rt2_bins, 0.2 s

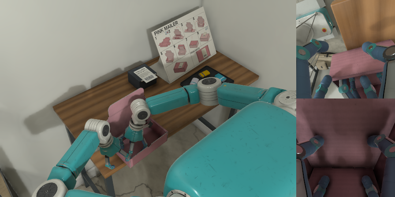R 467 66 826, 0 30 -95, -73 65 21, 87, tips 0 -51 124, 51 0 123, 0 49 123, -50 0 123. L 445 145 868, -7 -26 -96, 88 43 -18, 71, tips 0 42 123, 43 0 123, 0 -43 123, -45 0 123. Base. Camera -144 467 1841, 55 -46 -70, -64 -77 -1

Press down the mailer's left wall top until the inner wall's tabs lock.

0 128 124 135 124 127 128 86 128 136 128 110 128 131 128 121 128 134 128 128 136 139 145 117 130 136 156 128 124 128 125 128 128 128 131 128 127 128 128 128 128 128
